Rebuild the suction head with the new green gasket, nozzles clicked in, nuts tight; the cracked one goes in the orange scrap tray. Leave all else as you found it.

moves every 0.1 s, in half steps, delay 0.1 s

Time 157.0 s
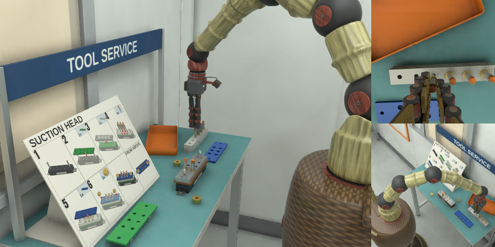C519 R509625608500600500534500594008e558497536

R501508496
R501506496
R501506496
R501506496
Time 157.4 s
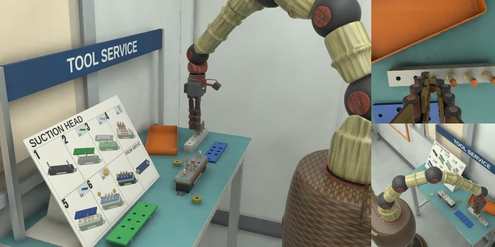C519 R509628608500600500534500594008e558498537

R501508496
R501508498
R501508498
R501506496
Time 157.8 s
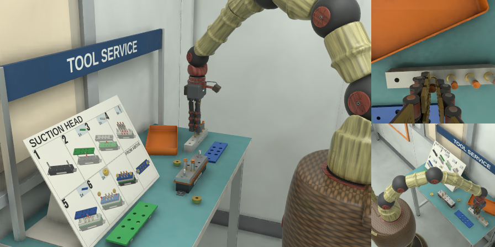C519 R509630608500600500534500594008e557499538

R501506496
hold
hold
hold
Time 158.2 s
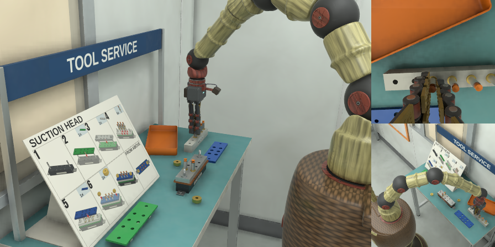C519 R509632608500600500534500594008e557500538

hold
hold
hold
R501494496
hold
hold
hold
R501496496500500500512
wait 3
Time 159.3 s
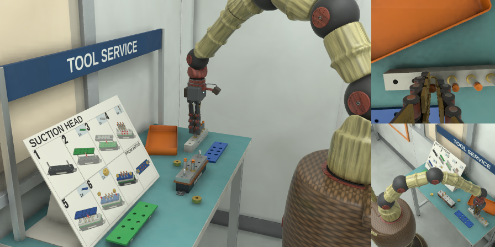C519 R509632608500600500534500594008e557500538

hold
hold
hold
hold
R501484498
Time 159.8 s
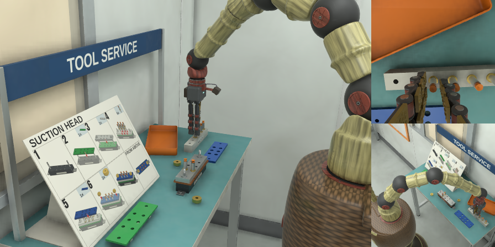C519 R509632608500600500534500594021e557500538

R501462498
R501444485
R496444461
R490456429
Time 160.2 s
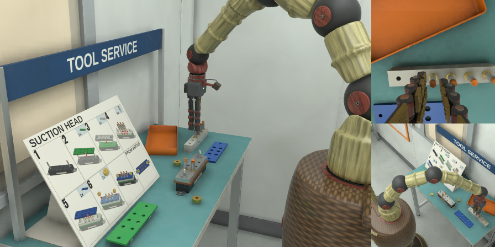C519 R509626607500600500534500594021e558496536

R487472396
R483482374
R483486368
R484488366
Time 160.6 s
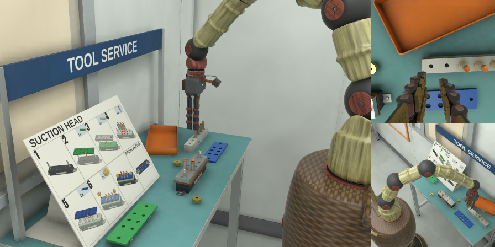C519 R506620588500600501534499594021e559486524

R484490366
R482488367
R482490367
R482490367
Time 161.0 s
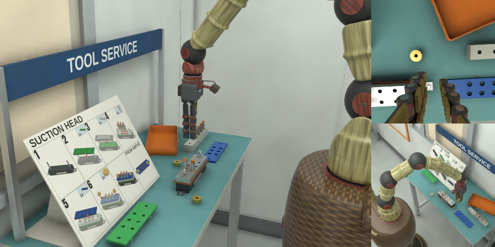C519 R502618561500600501535499594021e560477508

R483492368
R485498381
R489514408
R495530441
